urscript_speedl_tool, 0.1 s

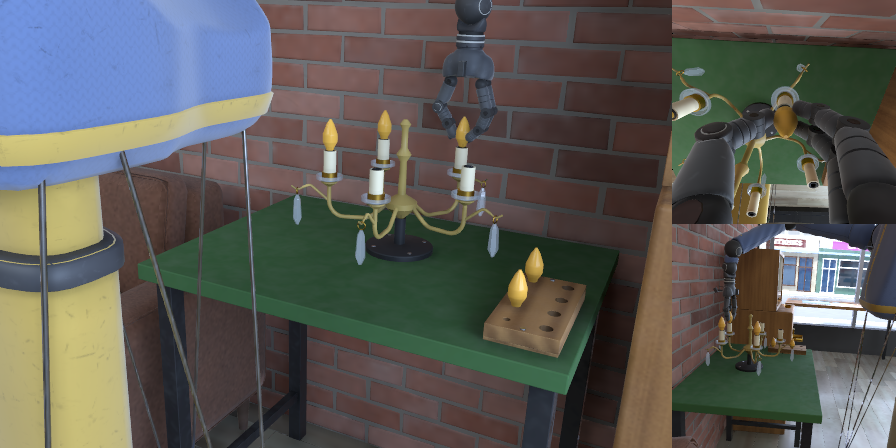R 287 266 1475, 0 100 0, 87 0 -49, 22, tips 0 -23 177, 15 20 178, -15 22 178. Base. Camera 520, 1 32 95, 100 -2 0

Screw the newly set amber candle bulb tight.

speedl(in_tool([0.006, 0.010, -0.005, -0.04, 0.00, 1.89]), a=5)
rq_move(244)
set_thumb([0.000, 0.000, 0.000])
set_index([0.000, 0.000, 0.000])
set_middle([0.000, 0.000, 0.000])
set_base([0.000, 0.000, 0.00])
